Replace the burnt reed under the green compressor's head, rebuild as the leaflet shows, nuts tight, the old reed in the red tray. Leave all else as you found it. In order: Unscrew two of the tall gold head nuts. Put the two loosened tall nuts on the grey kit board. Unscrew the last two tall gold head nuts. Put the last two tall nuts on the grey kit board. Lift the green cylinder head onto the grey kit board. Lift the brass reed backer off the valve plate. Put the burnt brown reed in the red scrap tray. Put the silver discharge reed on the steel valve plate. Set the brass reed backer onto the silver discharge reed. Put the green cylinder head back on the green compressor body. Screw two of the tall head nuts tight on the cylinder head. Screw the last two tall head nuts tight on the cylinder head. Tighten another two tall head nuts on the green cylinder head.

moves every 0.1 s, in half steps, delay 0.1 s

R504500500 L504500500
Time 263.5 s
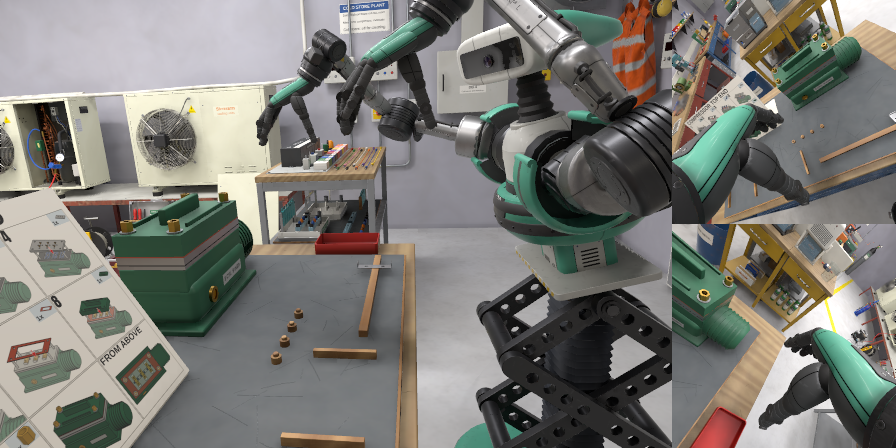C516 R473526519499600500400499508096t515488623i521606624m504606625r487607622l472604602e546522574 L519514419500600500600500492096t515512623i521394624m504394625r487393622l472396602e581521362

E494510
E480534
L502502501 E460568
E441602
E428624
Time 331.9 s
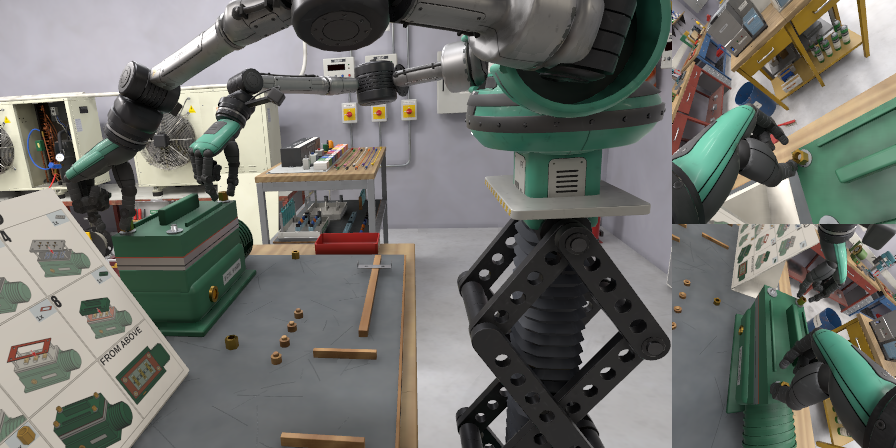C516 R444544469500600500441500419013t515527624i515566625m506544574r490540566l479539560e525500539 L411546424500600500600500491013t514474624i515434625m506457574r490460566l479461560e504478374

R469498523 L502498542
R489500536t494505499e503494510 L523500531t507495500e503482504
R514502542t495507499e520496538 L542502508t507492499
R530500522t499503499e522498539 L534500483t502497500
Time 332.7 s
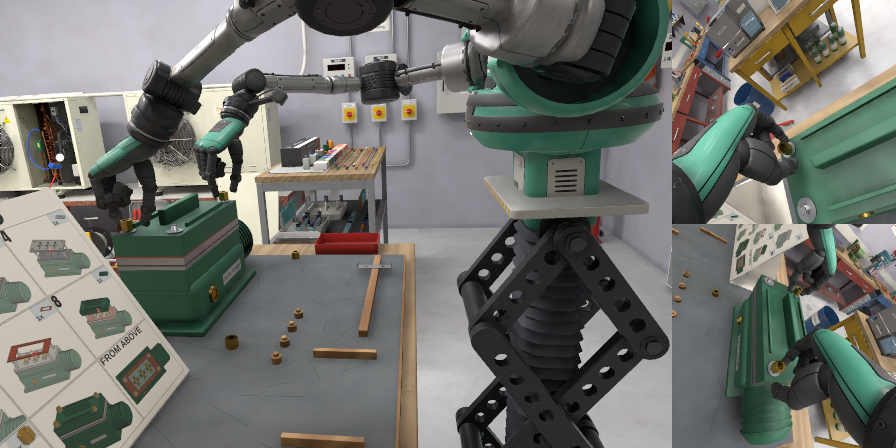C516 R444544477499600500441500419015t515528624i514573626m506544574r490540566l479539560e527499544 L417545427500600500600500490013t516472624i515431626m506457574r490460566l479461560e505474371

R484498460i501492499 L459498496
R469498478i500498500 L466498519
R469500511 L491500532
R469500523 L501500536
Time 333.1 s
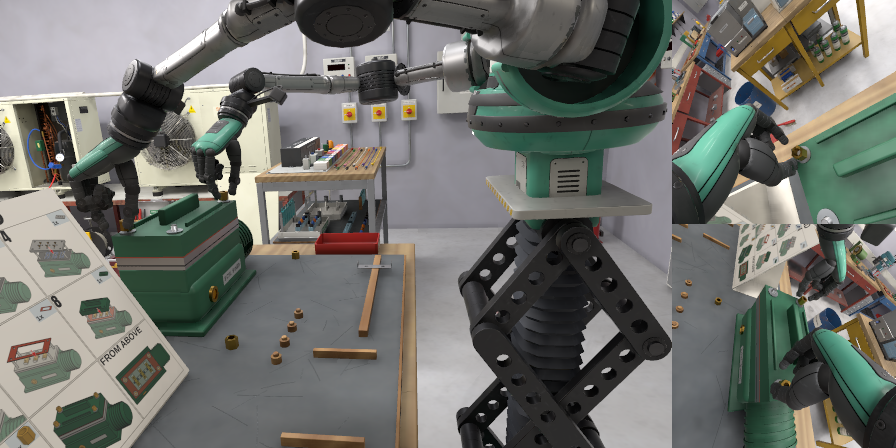C516 R444544470500600501441500419012t515528624i515565625m506544574r490540566l479539560e525499539 L412545425500600500600500491013t515473624i515434625m506457574r490460566l479461560e504477374

R469500525i500501500 L504498540t504498500
R489500536t492504499 L522500529t507496500e501486504
R514500542t494506499 L540500508t506494500e513472476
R530502522 L532500483t502497500
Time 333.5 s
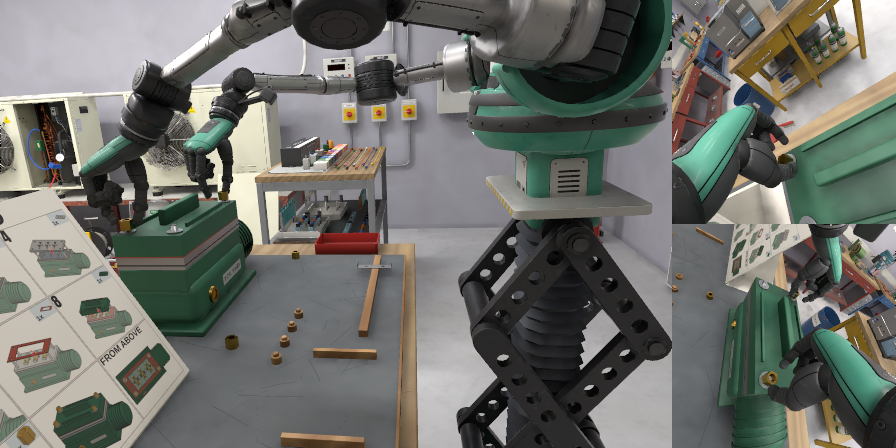C516 R439544475500600500441500419015t515525625i515566625m506544574r490540566l479539560e524499537 L414545431500600500600500490014t514474624i515434625m506457574r490460566l479461560e503476377

R533496489t501501500 L512496470t499500500
R535498477t502500500e508492515 L500498462
R535500475500498498500 L498500460
R511500466t501499500i501493499 L480500473
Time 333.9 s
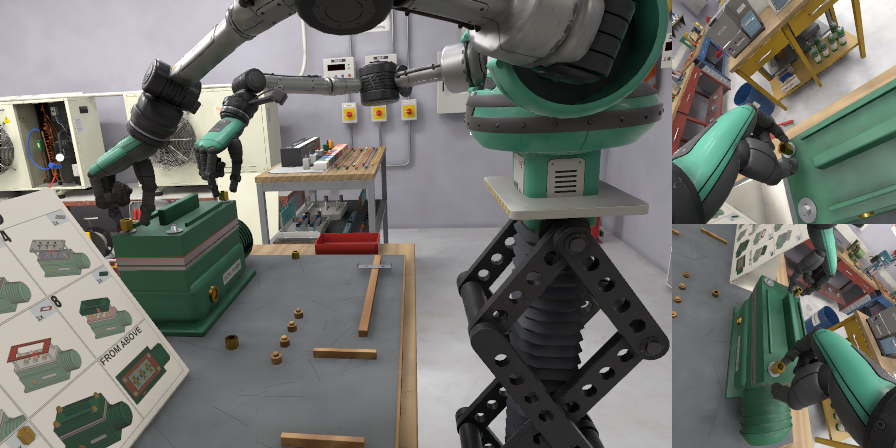C516 R444544477499600500441499419015t514528624i514571626m506544574r490540566l479539560e527499544 L417545429500600500600500490013t516472624i515432626m506457574r490460566l479461560e505474371

R482498460i501493499 L459498496
R469498480i500498499 L466498519
R467500511 L489502532
R469500523i500501500 L502500538
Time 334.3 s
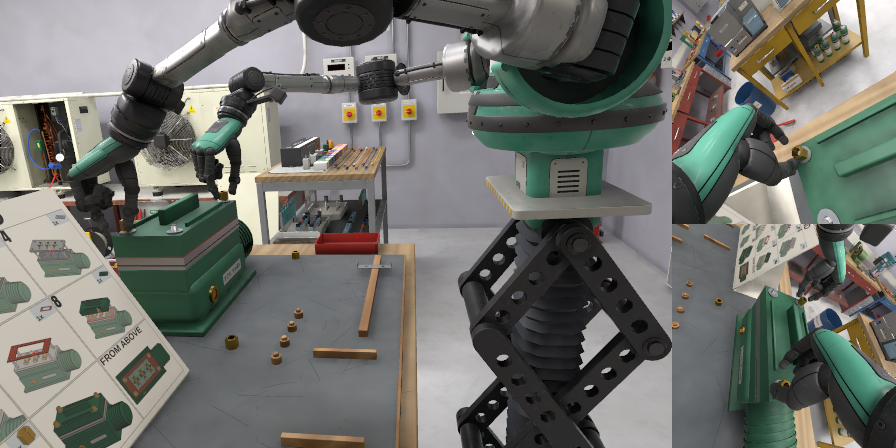C516 R444544470500600500442500419012t515527624i515565625m506544574r490540566l479539560e525499539 L412545425500600500600500491013t515473624i515434625m506457574r490460566l479461560e504477374

R471498522t496501500 L504500540
R491500534t493505499 L524500529t508496500e502484502
R514502542t494507499 L542500508t507493499e512474474
R528502524t498503499 L532500483t502497500e513480468
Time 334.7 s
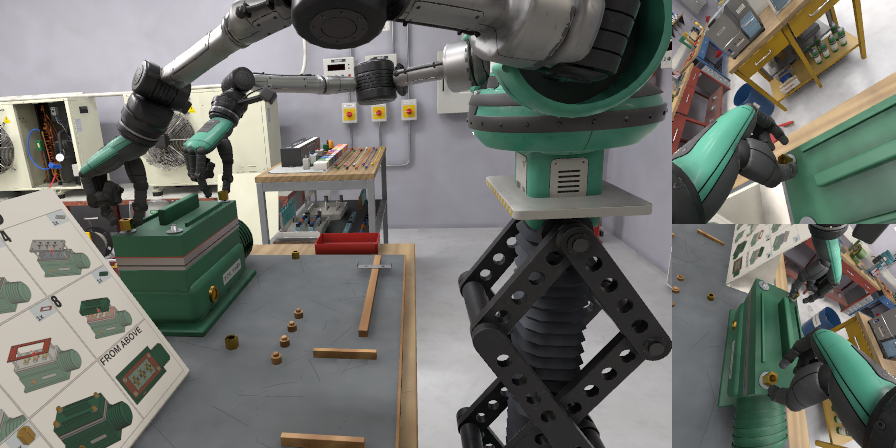C516 R440543475500600500441500419015t516525625i516566625m506544574r490540566l479539560e524499537 L414545431500600500600500490015t514475625i515434625m506457574r490460566l479461560e503476377

R533498491t501500500 L509498468t499499500
R535498475 L500496462t498501500
R534498473 L500498460
R511500466i501492499 L480500473
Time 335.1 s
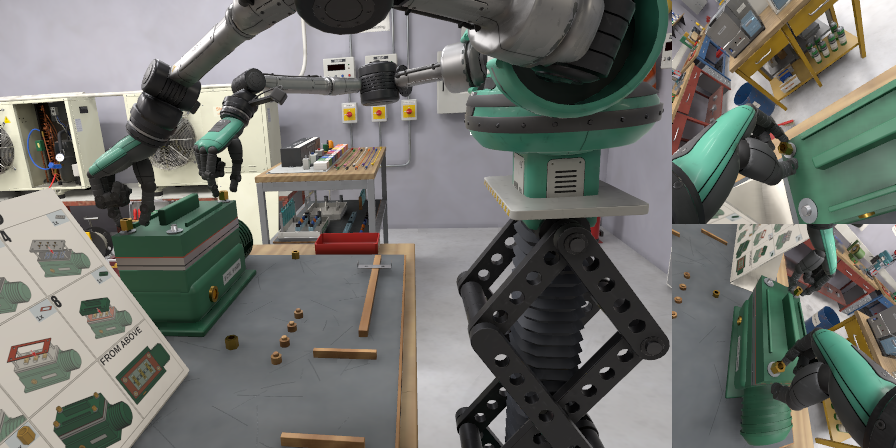C516 R444544477499600500441499419015t514528624i514572626m506544574r490540566l479539560e527500543 L417545427500600500600500490013t516472624i515431626m506457574r490460566l479461560e505474372

R484496460e476494461 L459498496
R469498480i500498500e478492463 L466498519
R467500511 L489502532
R469502523i500501500 L502502538
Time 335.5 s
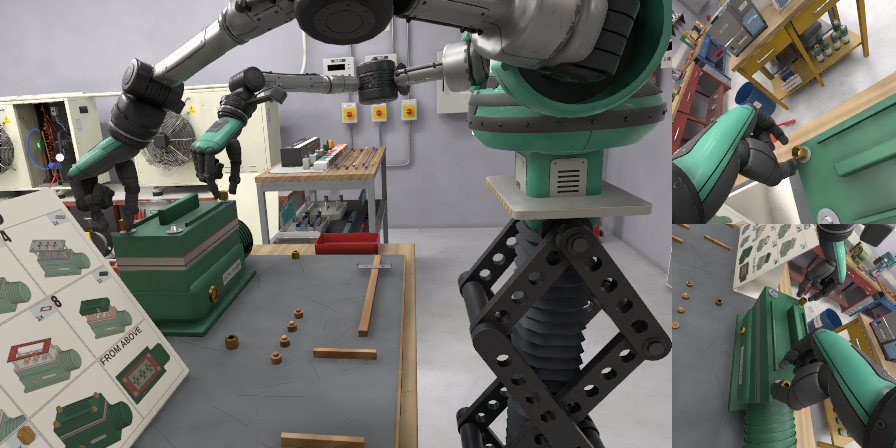C516 R444543470500600500442500419012t515527624i515565625m506544574r490540566l479539560e525499539 L412545425500600500600500491013t515473624i515434625m506457574r490460566l479461560e504476374

R471500522 L504500542t504498500
R491500534t493505499 L522500529t507496500
R514502542t495507499 L541500506t506494500e512474474
R528502524t498503499 L534500483t502498500
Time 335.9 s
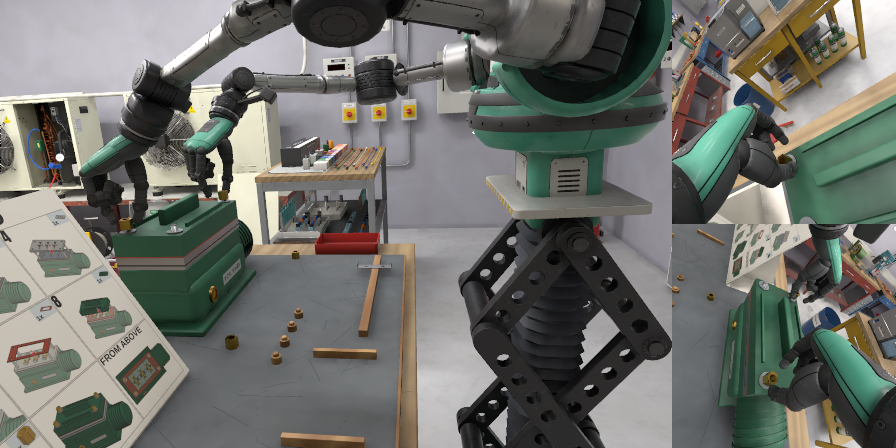C516 R440543475500600500441500419015t515525625i515566625m506544574r490540566l479539560e524499537 L414545431500600500600500490014t515474624i515434625m506457574r490460566l479461560e503476377

R533498491t501500500 L512496470t499500500
R535496475 L500496462
R534498473e508492513 L498500460
R511500466i501493499 L480500473
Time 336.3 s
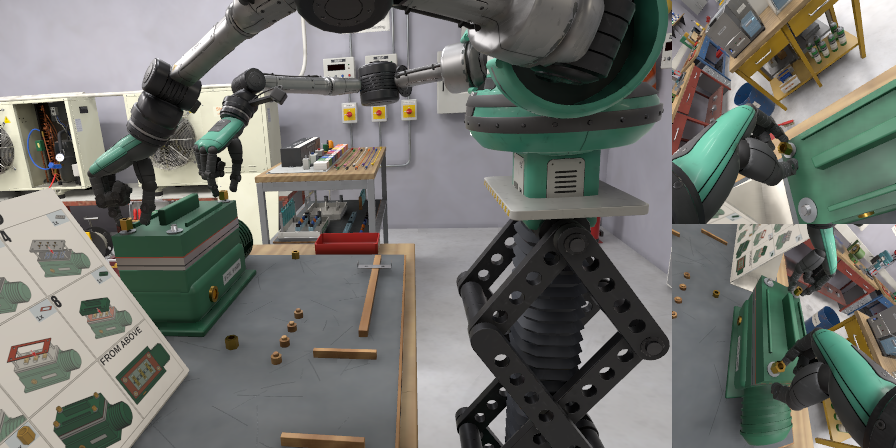C516 R444544477499600500441499419015t514528624i514572626m506544574r490540566l479539560e527500543 L417545428500600500600500490014t516473624i515431626m506457574r490460566l479461560e505474372

R484496458i501493499 L457498494
R479500467i500498500 L460500504
hold
L496500501
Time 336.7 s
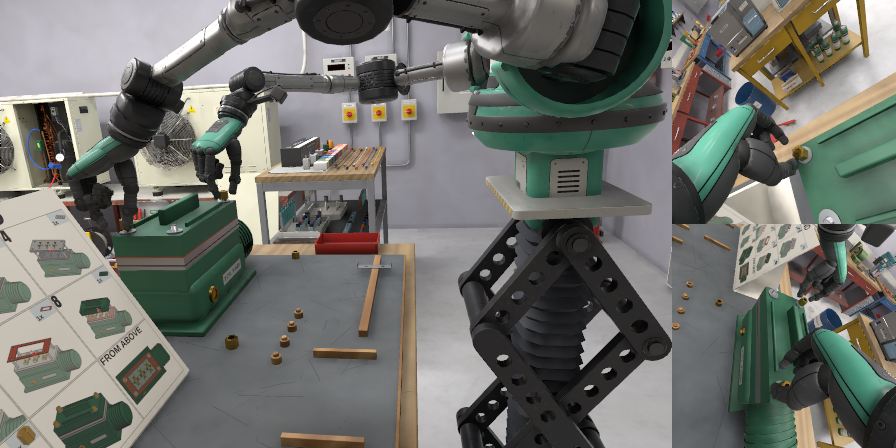C516 R444543469500600500441500419012t515527624i515565625m506544574r490540566l479539560e525499539 L411545424500600500600500491013t515473624i515434625m506457574r490460566l479461560e504477374

R502498500i500501500
R500498502 L502496502
R492498511 L506498513
R481500523 L508500527
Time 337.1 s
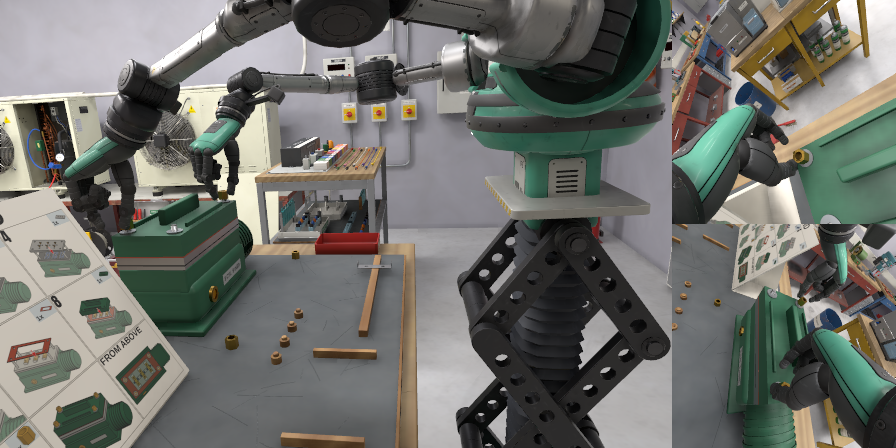C516 R444543469500600500441500419013t515527624i515566625m506544574r490540566l479539560e524499539 L411545424500600500600500491013t515473624i515434625m506457574r490460566l479461560e504477374

R471500524 L506500538t501499500
R469500525t496501500 L504500542t504499500
R489500536t493504499 L523500531t507496500e503484504
R514502542t494507499 L542502510t507493499e515470476
